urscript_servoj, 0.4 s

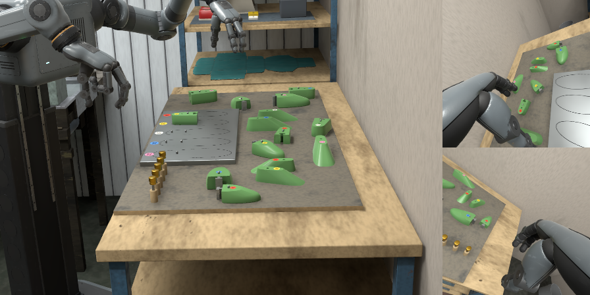R joints 25 85 -10 119 83 -67 18, 560 -318 289, 1 0 -100, 93 36 1, 55, tips 17 10 124, 27 82 125, 6 82 124, -13 40 66. L joints -1 70 21 135 77 -84 19, 469 324 291, 0 0 -100, -94 33 0, 96, tips 17 13 122, 29 -106 124, 6 -107 125, -13 -40 67. Torso joints 715. Base. Camera 1510 -1319 634, -52 79 -32, 84 53 -4
servoj([0.4315, 1.4897, -0.1820, 2.0768, 1.4426, -1.1726, 0.3171]) # right
rq_move(108) # right
set_thumb([0.017, 0.010, 0.124]) # right
set_index([0.027, 0.082, 0.125]) # right
set_middle([0.006, 0.082, 0.124]) # right
set_ring([-0.013, 0.040, 0.066]) # right
servoj([-0.0113, 1.2293, 0.3743, 2.3607, 1.3434, -1.4600, 0.3340]) # left
rq_move(0) # left
set_thumb([0.017, 0.013, 0.122]) # left
set_index([0.029, -0.106, 0.124]) # left
set_middle([0.006, -0.107, 0.125]) # left
set_ring([-0.013, -0.040, 0.067]) # left
set_torso([0.715])
set_base([0.000, 0.000, 0.0000])

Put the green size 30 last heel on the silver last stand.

servoj([0.4328, 1.4894, -0.1829, 2.0771, 1.4420, -1.1732, 0.3178]) # right
rq_move(109) # right
set_index([0.027, 0.082, 0.124]) # right
set_middle([0.006, 0.083, 0.124]) # right
set_ring([-0.013, 0.041, 0.066]) # right
servoj([-0.1161, 1.1883, 0.4838, 2.3088, 1.2167, -1.5080, 0.5086]) # left
rq_move(63) # left
set_thumb([0.017, -0.003, 0.124]) # left
set_index([0.028, -0.088, 0.125]) # left
set_middle([0.006, -0.090, 0.125]) # left
set_ring([-0.013, -0.041, 0.067]) # left
